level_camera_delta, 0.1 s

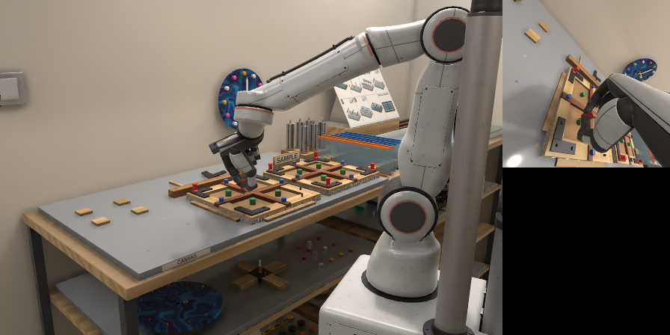R -21 381 1199, 22 95 24, -49 -11 87, 0, tips 24 51 154, 26 78 157, 9 64 89, -15 61 80, -31 60 72. Base. Camera 1312, 0 26 96, 100 1 0

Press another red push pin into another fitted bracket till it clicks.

R516510452497505499500t501512495i502489494m500500500r500501500l501499501 B500500500
